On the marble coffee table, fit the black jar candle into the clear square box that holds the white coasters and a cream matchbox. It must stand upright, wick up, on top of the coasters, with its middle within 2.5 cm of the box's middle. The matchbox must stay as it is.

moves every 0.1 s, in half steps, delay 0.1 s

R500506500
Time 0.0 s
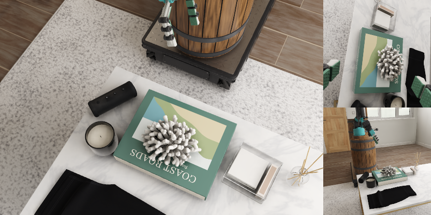C564 R507700399523584450451466420116

R487508490500502498500
R470516478500508496500
R452528466501512494500
R441536457501516492500
R432542449501518490500
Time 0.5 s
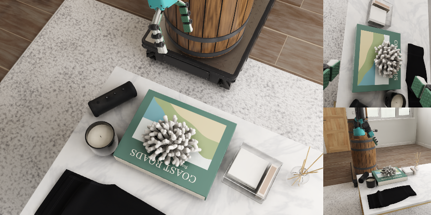C564 R499705393522583448443468424116

R426546447499520488500
R422550444500520486500
R422552444500520486500
R422556446500520486500
R424558448500520484500
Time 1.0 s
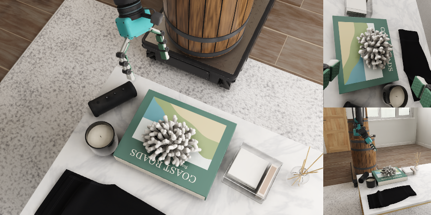C564 R478717379523580444427477436116

R423560450500520484500
R425560453500520484500
R427564455500518484500
R429568455500516486500
R429572457498516486500
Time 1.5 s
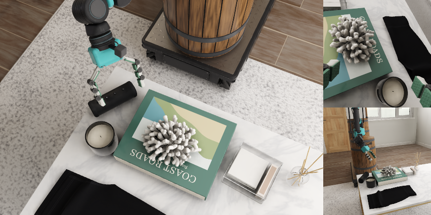C564 R459733367525576440414489450116

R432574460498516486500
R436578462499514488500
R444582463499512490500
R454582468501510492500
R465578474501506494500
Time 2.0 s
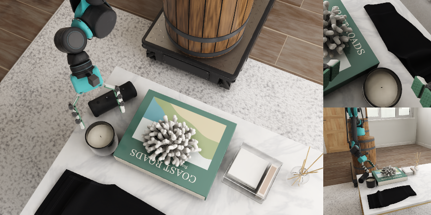C564 R443753357527572436408499460116

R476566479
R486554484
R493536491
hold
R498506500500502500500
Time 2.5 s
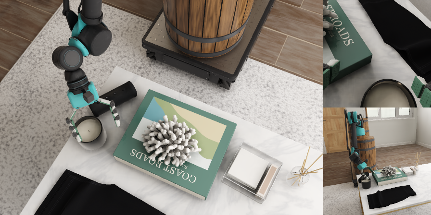C564 R439765354527572436408500461116

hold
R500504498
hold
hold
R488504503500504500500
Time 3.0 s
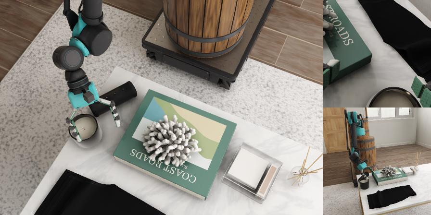C564 R439765354527572436408500462116

R469504510502510500500
R451504518502516500500
R441504523502522500500
R445512524502524500500
R455522519502520502500
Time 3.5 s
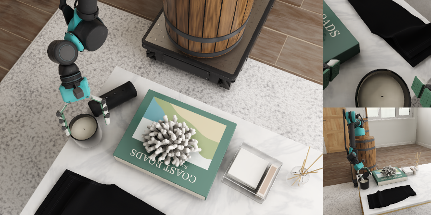C564 R427765359517573433403501476116

R473538511502512502500
R487552505502506500500
R498558500
R500554498
R500538498
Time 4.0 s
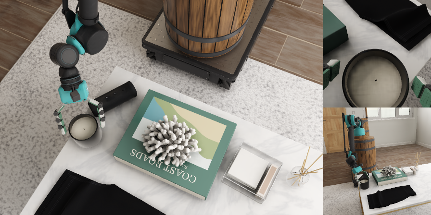C564 R424777361512573433402500482116

R500520498
hold
R500504498500500500466
hold
hold
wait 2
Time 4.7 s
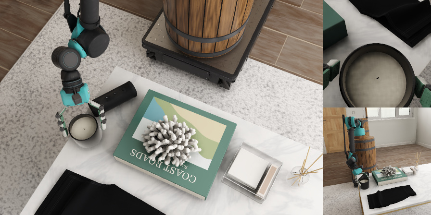C564 R424779361512573433402500482116

hold
hold
hold
hold
hold
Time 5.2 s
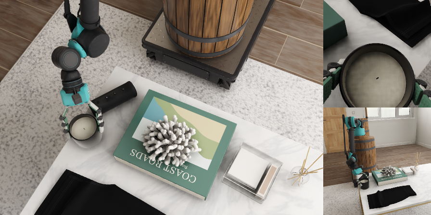C564 R424779361512573433402500482095

hold
hold
R498506498
R498508498
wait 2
R500488496
R505466495
R513442490500498500500
R522428485500496500500
R535418476500496500500
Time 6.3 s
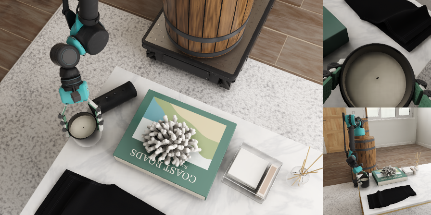C564 R426770359513573433402500481095

R546416469500496500500
R557422463500496500500
R563428459500496500500
R570434456500496500500
R574438455500496500500
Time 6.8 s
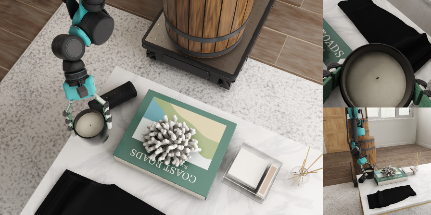C564 R440748350515574434403500478095

R578444455500496500500
R582450456
R586456456498496500500
R590462457
R592468459500496500500
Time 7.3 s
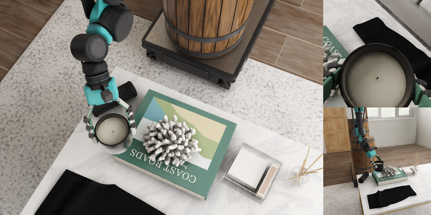C564 R462734339517574435403500475095

R596472459500496500500
R597478461500496500500
R599484466500496498500
R601490468498494498500
R602496470498494500500
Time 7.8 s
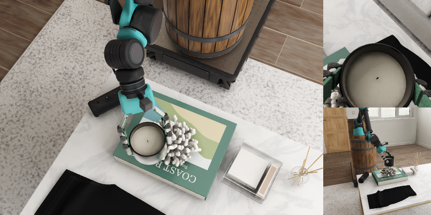C564 R488727329519574436404500472095

R602504472500494500500
R602512476500494500500
R601520480498494498500
R599526484498494498500
R586530486500494498500
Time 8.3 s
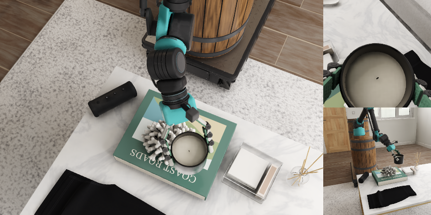C564 R515730322522573436406500467095

R574532491500494500500
R555530495
R539526497500498500500
R520516498500498498500
hold
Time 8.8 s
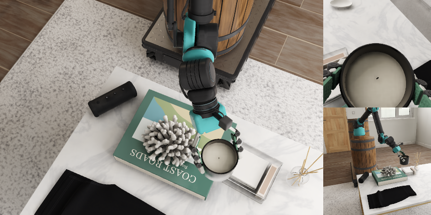C564 R531737321524573436407500464095

hold
hold
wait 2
R496500500
hold
hold
